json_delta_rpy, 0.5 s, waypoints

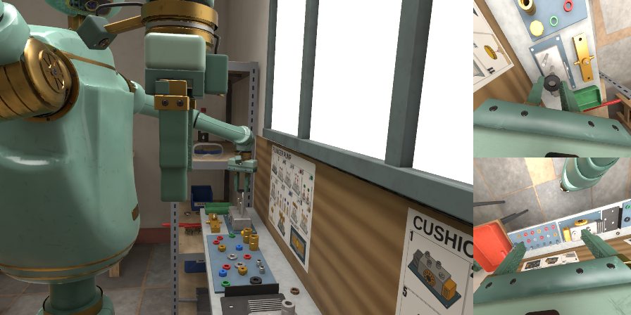R 277 -402 414, 0 0 -100, 0 100 0, 110. L 455 508 155, 0 0 -100, -85 53 0, 31. Base. Camera 300 -714 480, 11 98 -16, 99 -10 3

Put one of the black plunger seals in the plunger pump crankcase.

{"right": {"position": {"x": -0.3, "y": 0.2, "z": 0.4}}, "left": {"position": {"x": 0.0, "y": 0.0, "z": -32.0}, "rotation": {"roll": -0.2, "pitch": -0.7, "yaw": -0.6}, "grip": 0.27}, "base": {"forward": 0.1, "left": -0.2, "turn_left": 0.0}}
